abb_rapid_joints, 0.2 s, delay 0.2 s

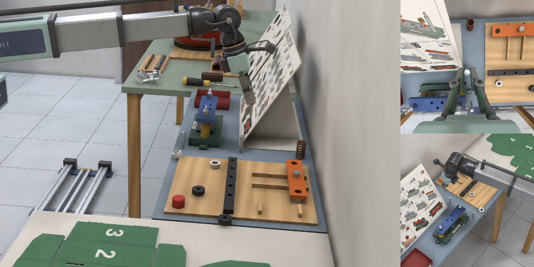R joints -12 96 147 147 -5 -77 14, 861 159 964, 34 -1 -94, -2 -100 0, 12. Torso joints 609. Camera 813 -1337 1487, -5 92 -39, 100 7 4
MoveAbsJ [-12.4,96.0,147.2,147.2,-4.8,-76.5,13.5], vmax, fine, tool0;
g_MoveTo 12.2;
Set_torso [609.4];

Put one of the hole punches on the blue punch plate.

MoveAbsJ [-20.1,96.8,113.8,113.8,-7.2,-78.2,21.2], vmax, fine, tool0;
g_MoveTo 0.0;
